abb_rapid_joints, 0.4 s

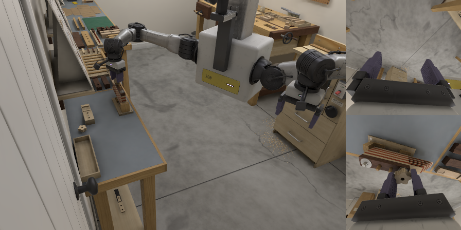R joints 102 91 -95 124 -86 96 -147, 352 -458 150, 0 0 -100, 1 -100 0, 35. L joints 10 114 11 123 122 -94 35, 322 410 316, 0 0 -100, 0 -100 0, 94. Torso joints 358. Base. Camera 1080 531 784, -62 -52 -59, -65 76 2
T_ROB_R: MoveAbsJ [102.3,91.0,-95.5,124.0,-86.2,95.7,-147.4], vmax, fine, tool0;
T_ROB_R: g_MoveTo 35.3;
T_ROB_L: MoveAbsJ [10.3,114.3,11.5,123.4,122.2,-94.2,34.9], vmax, fine, tool0;
T_ROB_L: g_MoveTo 94.0;
Set_torso [358.2];
Set_base [0.0,0.0,0.0];

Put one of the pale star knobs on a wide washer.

T_ROB_R: MoveAbsJ [99.0,91.3,-92.4,124.3,-86.2,95.5,-93.2], vmax, fine, tool0;
T_ROB_R: g_MoveTo 1.2;
Set_base [0.1,0.0,0.0];
